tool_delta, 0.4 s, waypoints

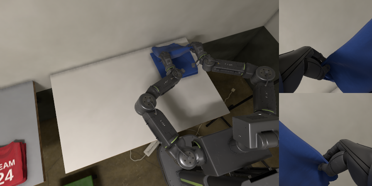R 358 915 751, -26 68 69, -23 -74 64, 2, tips 14 27 104, 18 42 106, 3 40 107, -11 40 103, -23 40 92. L 173 926 674, -24 67 70, 22 74 -64, 0, tips 17 -44 99, 18 -56 107, 3 -50 105, -10 -43 102, -23 -46 92. Base. Camera 1080, 1 92 40, 100 -1 0

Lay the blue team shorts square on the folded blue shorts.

R500488498499500500498t506544472i495473483m503485491r500499499l500500500 L499512499501500500500t501475481i499531486m502513493r500499500l500499500 B500500500
